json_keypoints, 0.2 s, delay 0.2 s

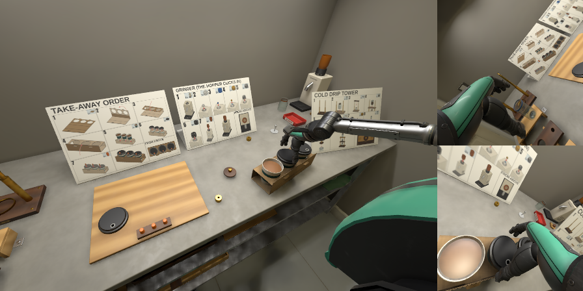R 447 -541 119, -1 -1 -100, 93 -38 0, 94, tips 15 -7 124, 23 102 125, 6 101 125, -10 40 63, -21 39 57. L 422 403 245, 47 3 -88, -83 35 -43, 96, tips 15 10 124, 21 -104 125, 4 -104 125, -12 -105 122, -28 -102 104. Base. Head -26 36. Camera 113 -39 575, 68 -36 -64, -44 -90 4
{"right": {"points": [448.1, -539.8, 238.6, 394.6, -519.7, 118.7, 500.1, -562.6, 118.5], "thumb": [14.8, -7.4, 124.3], "index": [23.5, 101.6, 125.1], "middle": [6.1, 101.4, 125.1], "ring": [-10.0, 40.1, 62.8], "little": [-21.3, 39.0, 57.3]}, "left": {"points": [365.9, 399.8, 350.8, 373.9, 423.4, 219.9, 470.5, 383.0, 269.9], "thumb": [15.2, 10.0, 123.7], "index": [21.0, -104.4, 124.7], "middle": [3.9, -104.1, 125.1], "ring": [-12.3, -105.1, 121.8], "little": [-27.6, -101.7, 103.7]}, "base": [0.0, 0.0, 0.000], "head": [-0.462, 0.622]}

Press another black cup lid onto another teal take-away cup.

{"right": {"points": [448.5, -543.6, 240.6, 407.5, -528.6, 120.7, 488.0, -561.3, 120.6], "thumb": [14.9, 6.6, 124.5], "index": [23.4, 85.7, 125.2], "middle": [6.1, 87.1, 125.1], "ring": [-10.0, 40.1, 66.3], "little": [-20.7, 38.7, 59.1]}, "left": {"points": [365.9, 400.0, 350.7, 373.9, 423.6, 219.8, 470.5, 383.3, 269.8], "thumb": [15.4, 10.0, 123.9], "index": [21.0, -104.4, 124.8], "middle": [3.9, -104.2, 125.1], "ring": [-12.2, -105.3, 121.7], "little": [-27.9, -103.1, 102.9]}, "head": [-0.461, 0.622]}
